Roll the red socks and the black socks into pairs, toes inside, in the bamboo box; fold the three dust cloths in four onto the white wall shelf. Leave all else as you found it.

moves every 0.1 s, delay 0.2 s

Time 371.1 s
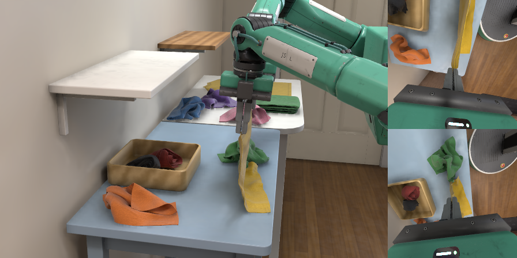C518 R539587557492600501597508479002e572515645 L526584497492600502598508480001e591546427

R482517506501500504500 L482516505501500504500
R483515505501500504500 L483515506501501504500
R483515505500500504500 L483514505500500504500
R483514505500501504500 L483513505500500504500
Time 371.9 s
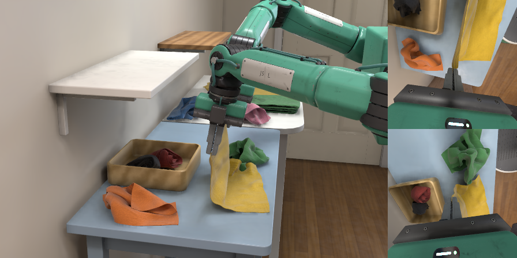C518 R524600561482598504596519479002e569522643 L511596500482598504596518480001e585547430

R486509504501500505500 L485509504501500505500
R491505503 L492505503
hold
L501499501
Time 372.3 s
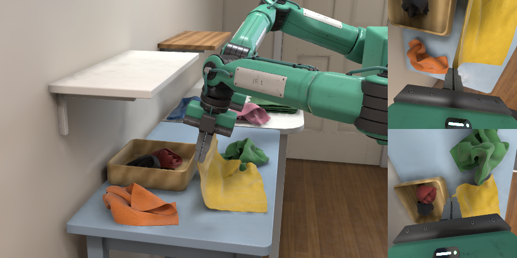C518 R518604562476597505595524480002e568525642 L505601501476597505595524480001e583548431

hold
hold
hold
hold
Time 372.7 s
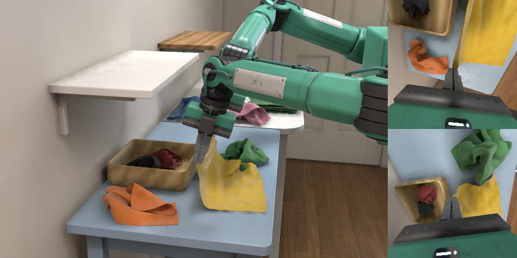C518 R518604562476597505595524480002e568525642 L505601501476597505595524480001e582548432

hold
R505501501501499503500 L508500500501503503500
R509502500501499506500e503491497 L514503500502505506500
R512502500501499507500 L518505499503506507500
R513503500501499507500 L518506499503506507500
R512505500501499507500 L517507499502506507500
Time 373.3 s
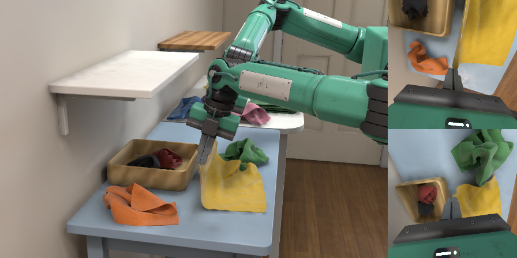C518 R520605562470595506593531481002e569521641 L509602501470595509592531475001e589550428

R512506500502499507500 L517508500502506507500
R512506501502499507500 L518508500502506506500
R513506500501498507500 L519508499502507506500
R513506500501498507500 L519509499502507507500
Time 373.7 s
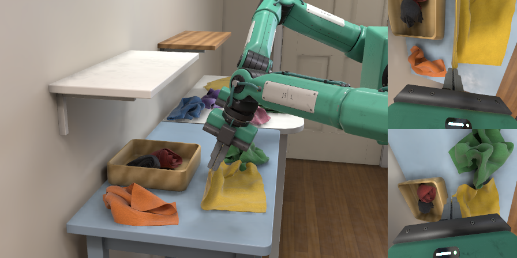C518 R524607562461592507590539483002e571518640 L515605500463592514587540470001e598554423

R513507500501499507500 L518510499503506507500
R513507500501499507500 L519510499503506507500
R514509501501498507500 L520512499504507506500
R515510501501498507500 L520513499504507506500
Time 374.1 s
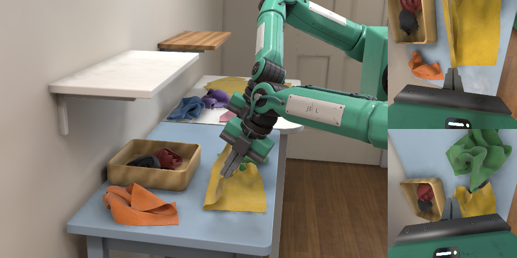C518 R530611562451587507586550486002e572516637 L524610500455586522578550463001e610558419

R516511500501498508500 L520514499504507506500
R515511500502499508500 L521514500504507506500e531508496
R515511501502499507500e497509490 L520515499503507506500e530509497
R513511501501498507500e492518498 L518514499503507506500
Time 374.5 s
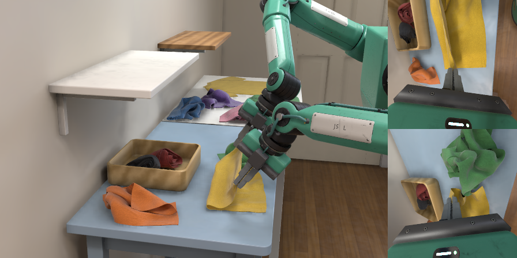C518 R536616561441581507580559490002e572515632 L532617499450581532569559458001e624561416

R512511501501498507500e490523500 L516513500504507506500
R511510501501499505500e491522500 L515511500503506505500
R510509500500499504500e493520500 L514510499502505503500
R509508500500499504500e494517500 L512509500502504502500
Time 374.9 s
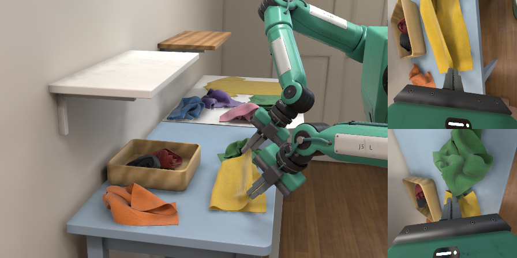C518 R541621561434575507575566492002e569523632 L539623499447575540559567455001e635563416

R508508500500500503500e495516498 L511509500502504502500
R507507500500500503500e495517499 L510508500502504503500
R507506501501499503500e496515499 L508507500502504503500
R505504501e497510500 L505504500
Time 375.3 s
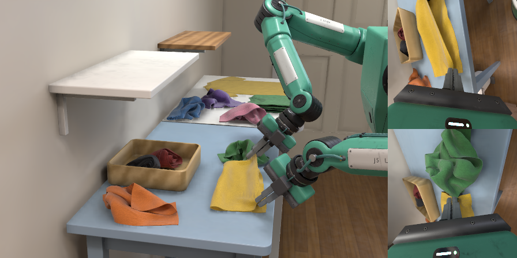C518 R544624561431572506571570493002e566530632 L543627498447571546554570453001e641563416

R502501501500500501500e499504499
hold
hold
R501499500
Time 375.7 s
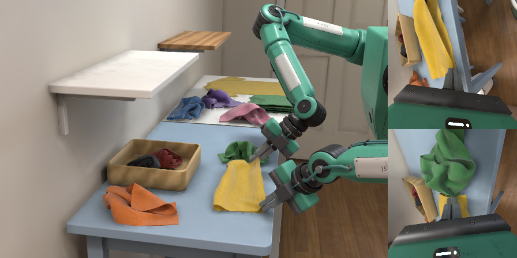C518 R545625561429571506570571494002e566532632 L544628498447570547552571453001e642562416

hold
hold
R500500501
hold
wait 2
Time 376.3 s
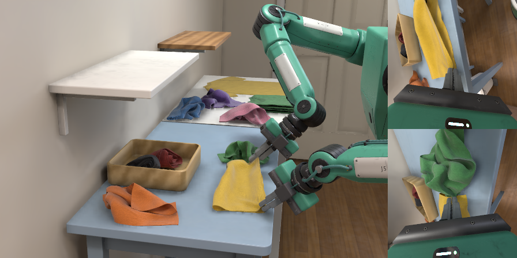C518 R545626561429571506570571494002e566532632 L544628498447570547552571453001e642562416

R501498500500500500512 L501497502500500500512
R500497500500500500516 L500496502500500500514
R501497501 L500496502
R503496501 L502495500
R510491500 L506492495
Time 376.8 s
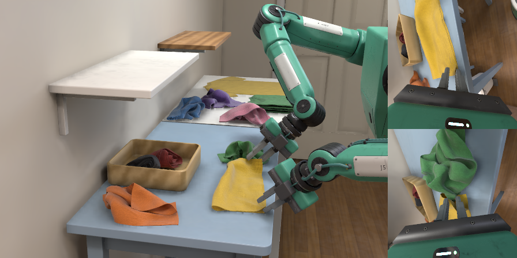C518 R545625561430571506570571494018e566532632 L544627498447570548553571453015e642562416

R516485499 L510488491
R518483499 L511486491
R516483500500499500504 L511485494500500499504e518503503
R513483502500496495500 L509484497499500494500
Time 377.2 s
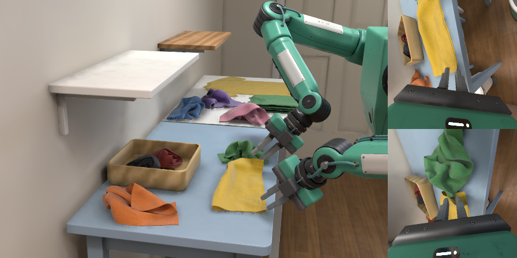C518 R550620561429571506570571494018e567529632 L547623495447570547552571453015e649562416

R510482505500493491500 L507482500499499490500
R509482511500492489500 L506481502499499487500
R509482515501491488504 L506481502499499486504
R509482518501491488500 L506480502498500486500
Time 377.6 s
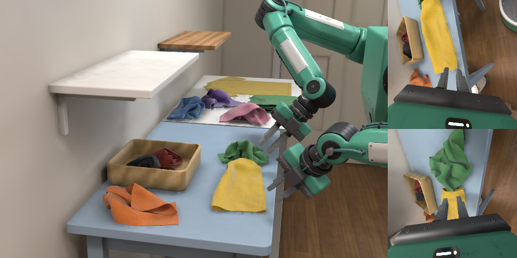C518 R554613563437578501578563500022e568524641 L550616495456577546562563453019e649562416

R508484520500491488500e510489540 L506480502498500487500
R508487521500491489500 L505480503499499486500
R507489522500491489500 L503481504499499486503
R507492523502490489500 L501483505502498487500
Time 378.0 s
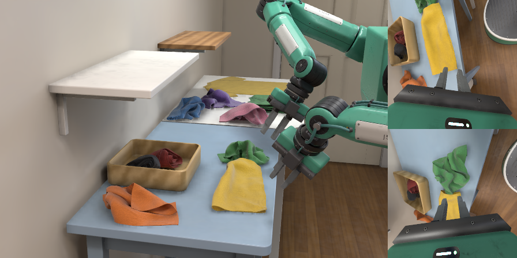C518 R557607571452588494587548512026e572519658 L552608495472585544573548453023e642561416

R507495525504488489503 L501484507505497487500
R508496526505487489500 L500485509506497487500
R507496528505487489500e512501530 L499485512506497487500
R506497531505487489500e513502530 L498485515506496487500
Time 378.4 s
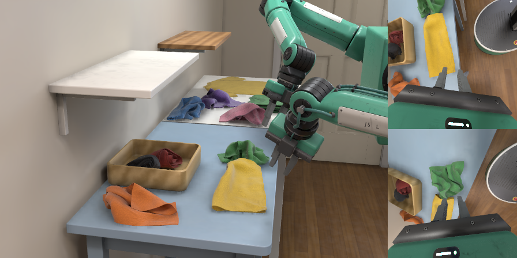C518 R560604582470595492590530531029e577519672 L552601498490586550584534458026e633560415

R507497533505487489500e513505530 L498486516507496487503
R507497535505487489500e513507529 L497487518507496487500
R507497536505487490500e514508529 L496487520506496487500
R506499538505487490500e514509528 L495488521506496487500
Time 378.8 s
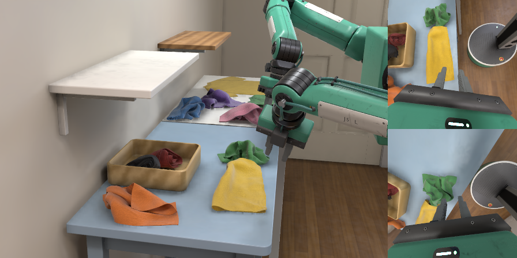C518 R563603596488599495586513549029e583520686 L550595505503582558592520466029e623559416

R506499537504488490500e514508525 L494489521506497488500
R504499524503492493500 L496493514504498492500
hold
R502499501
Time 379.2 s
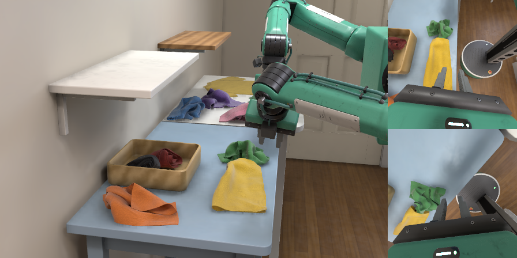C518 R564603608499600499579501561029e588523696 L548592512512577563595509471029e613557418

hold
R499500501500501500500
R488500497500508500500
R477500493500515500500
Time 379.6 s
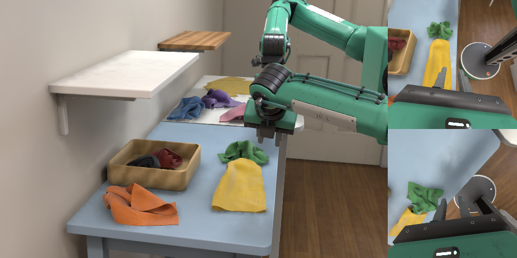C518 R564603608500600500580500560029e588523696 L548592512512576563595509471029e613557418

R473501490500519500500
R473502490500519500500
R475502491500519501500
R476502492499519501500
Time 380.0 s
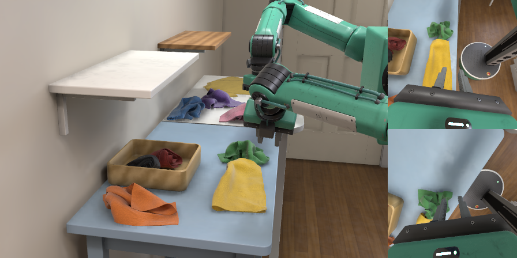C518 R553604605500600500592500540029e584524690 L548592512512576563595509471029e613557418

R477503492499518500500e491500485
R478503492500518500500
R480504492500519500500
R481505492500519500500
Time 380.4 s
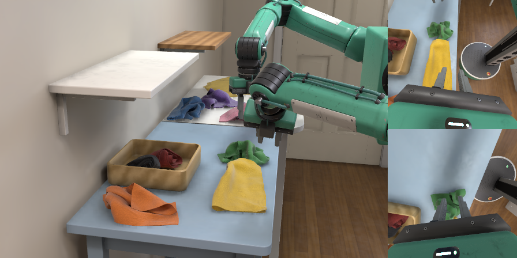C518 R542605600500600500599500510029e580524683 L548592512512576563595509471029e613557418

R482506493499518500500
R483507493499517499500
R485511493499517499500
R485514493500517499500
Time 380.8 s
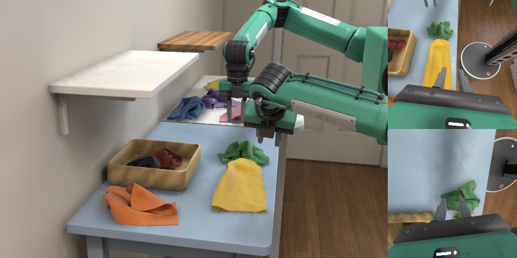C518 R534609597501600499599499484029e576526677 L548592512512576563595509471029e613557418

R486516493500517499500
R487517493499517499500
R488520494499517499500
R488521495499517499500
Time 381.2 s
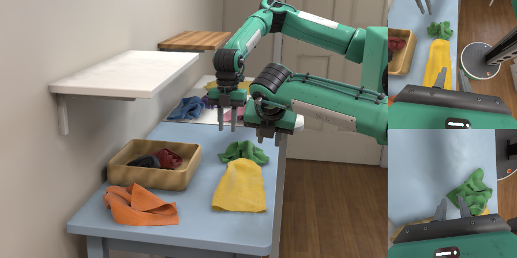C518 R528616594503600498591497459029e572531672 L548592512512576563595509471029e613557418

R489523494499517499500
R491522494499516499500
R496514497500510499500
R499504500
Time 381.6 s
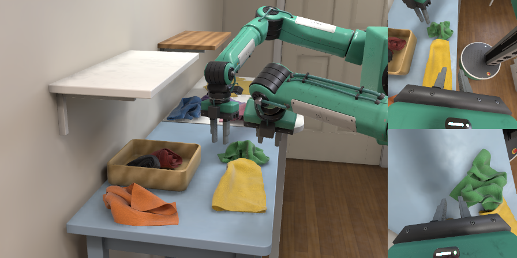C518 R524625591504600496581495441029e569537667 L548592512512576563595509471029e613557418

hold
hold
hold
hold
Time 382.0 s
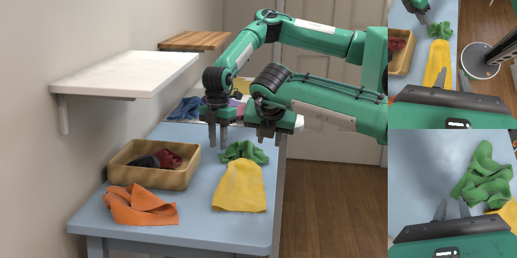C518 R523626591504600497579495438029e569538666 L548592512512576563595509471029e613557418

R502504500
R503510500e499502497
R503511501e498505497
R502509501e498505497
R502507501e498506498
